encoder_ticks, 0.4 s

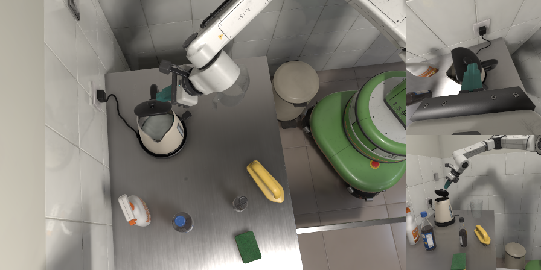R joints 80 103 -108 92 -115 45 62, 851 -376 277, 56 -36 -75, -54 -84 0, 0. Torso joints 549. Camera 941 -1 1249, -12 -23 -97, -85 53 -1
2962,3221,824,3098,741,2558,2749,0,549

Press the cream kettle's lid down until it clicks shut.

2904,3187,805,3113,657,2591,2849,0,549
